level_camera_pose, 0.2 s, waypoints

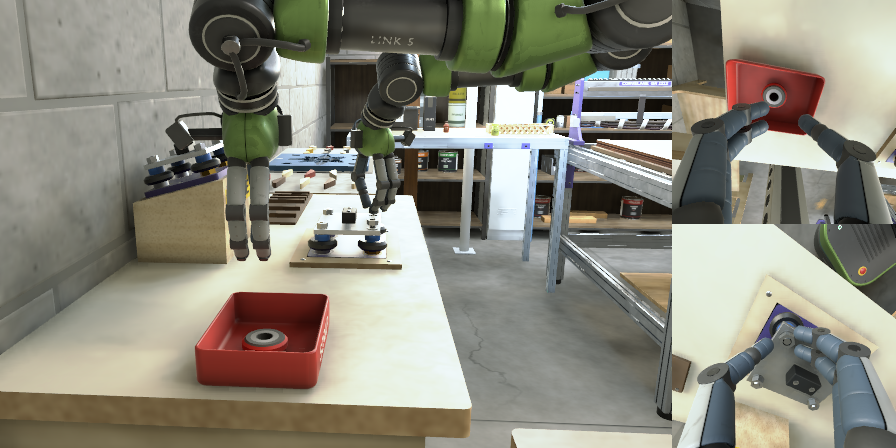R 67 215 1041, 0 100 0, 53 0 -85, 22, tips 0 -20 145, 12 19 146, -12 19 146. L -88 166 604, 0 100 0, -1 0 100, 32, tips 0 25 145, 12 -25 146, -12 -25 147. Base. Camera 291, 0 24 97, 100 0 0
R517554510500600500553500415022t500500500i500500500m500500500 L478541401500600500499500600032t500500500i500500500m500500500 B500500500

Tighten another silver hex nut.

R517555510500600500556500417016t500504500i500496500m500495500 Lm500499500
